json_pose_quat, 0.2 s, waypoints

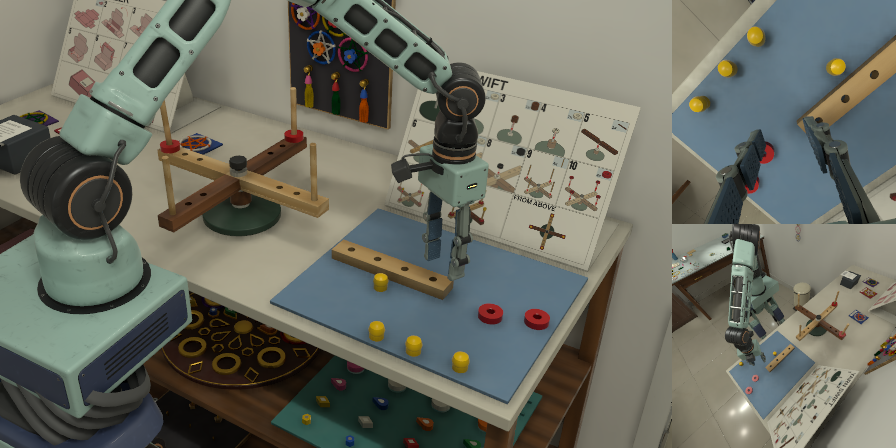R 424 -351 894, -1 0 -100, 51 86 0, 52. Base. Camera -554 -721 1610, 73 43 -54, 50 -86 0
{"arm": {"position": [0.424, -0.351, 0.894], "rotation": [0.002, -0.264, -0.965, 0.001], "gripper": 0.052}, "base": [0.000, 0.000, 0.000]}

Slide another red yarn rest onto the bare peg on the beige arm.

{"arm": {"position": [0.439, -0.402, 0.883], "rotation": [-0.002, -0.264, -0.964, 0.004]}}
